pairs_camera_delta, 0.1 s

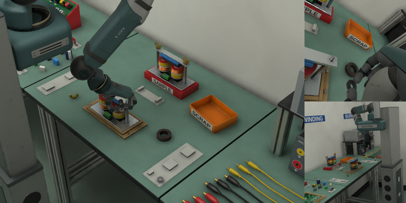R -101 35 1581, 1 78 62, 97 -14 17, 6, tips 18 31 107, 18 60 109, 6 44 66. Base. Camera 1136, -1 -78 -62

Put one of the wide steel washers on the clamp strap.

position x=-18 y=-33 z=+20 rotation rx=+0.0 ry=-7.2 rz=-5.4 grip=-6 thumb thumb_x=+0 thumb_y=+2 thumb_z=-1 index index_x=+1 index_y=-5 index_z=-3 middle middle_x=+0 middle_y=+0 middle_z=-1 | base forward=+0 left=+0 turn_left=+0.0
